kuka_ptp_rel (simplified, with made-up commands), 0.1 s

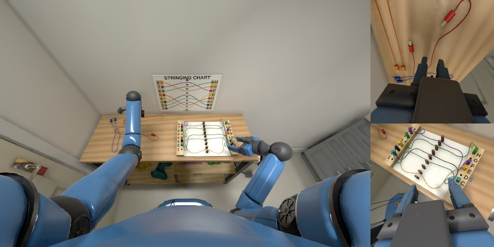R joints 35 -5 133 46 -107 -53, 428 -277 986, 54 45 -71, 64 -77 0, 71. L joints 7 36 73 -11 -110 -95, 624 316 921, -4 17 -98, -100 -9 2, 24. Torso joints 679. Base. Camera 104 -1 1597, 61 -1 -80, -1 -100 0

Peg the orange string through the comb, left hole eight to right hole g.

R: PTP_REL {A1 0.14, A2 0.01, A3 -0.04, A4 0.09, A5 -0.05, A6 -0.08}
L: PTP_REL {A1 0.92, A2 0.72, A3 -1.81, A4 -1.51, A5 1.94, A6 -1.14}
